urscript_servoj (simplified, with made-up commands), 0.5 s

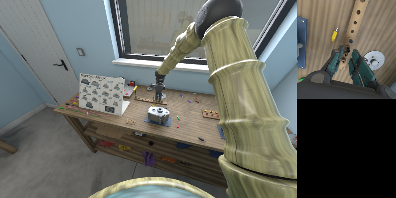R joints 131 5 8 88 -14 -44 124, 842 -193 70, 1 0 -100, 93 -38 1, 26. Torso joints 618. Base. Camera 136 -11 619, 78 -10 -62, -13 -99 0
servoj([2.2891, 0.0826, 0.1474, 1.5390, -0.2377, -0.7625, 2.1628])
rq_move(196)
set_torso([0.618])
set_base([0.000, 0.000, 0.0000])

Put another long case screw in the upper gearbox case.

servoj([2.2894, 0.0820, 0.1481, 1.5376, -0.2370, -0.7640, 2.1629])
rq_move(255)
set_base([0.000, 0.000, 0.0001])
